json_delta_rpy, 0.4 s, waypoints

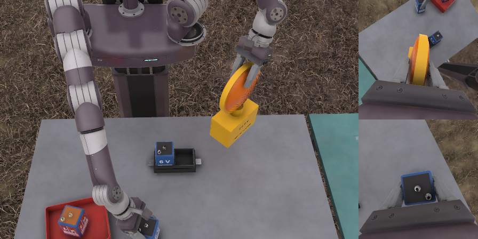R 603 53 77, 13 46 -88, 96 -26 1, 70. L 261 350 397, 32 -31 -90, -71 -70 -1, 44. Base. Camera 1067 138 1266, -60 2 -80, 2 100 0

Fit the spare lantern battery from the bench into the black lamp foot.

{"right": {"position": {"x": -77.9, "y": 36.3, "z": 103.3}, "rotation": {"roll": 0.0, "pitch": -0.1, "yaw": 4.5}, "grip": 0.64}, "left": {"position": {"x": -0.6, "y": 0.4, "z": 1.3}, "rotation": {"roll": 0.0, "pitch": -0.1, "yaw": 0.0}, "grip": 0.36}}
